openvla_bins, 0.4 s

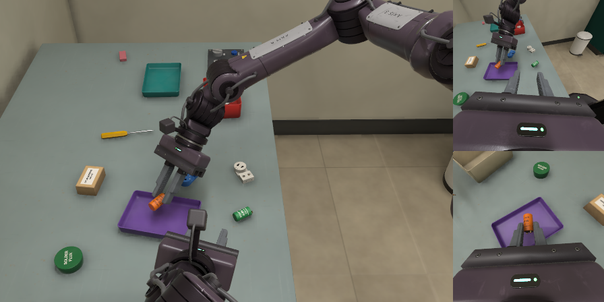R -138 96 1011, -45 89 7, -77 -43 48, 20. L -29 136 772, 14 -24 96, 96 25 -8, 36. Camera 1606, 0 -74 -67

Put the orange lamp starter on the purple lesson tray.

128 149 143 127 129 129 79 128 128 128 128 128 128 83
